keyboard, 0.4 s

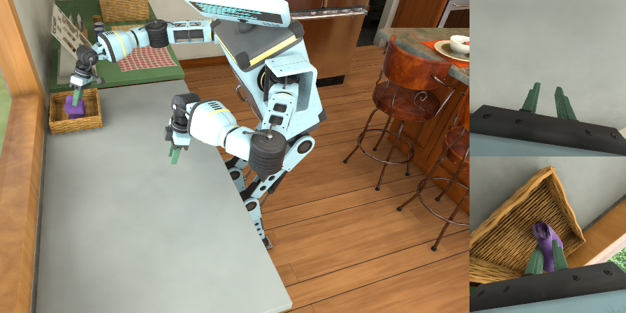R -628 852 1295, -32 90 -29, -3 -32 -95, 18. L -167 801 910, -24 97 -8, 30 0 -95, 30. Base. Camera 1741, 4 65 76, 100 -5 0

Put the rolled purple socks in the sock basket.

R> d1 f13 w13 i1 x1
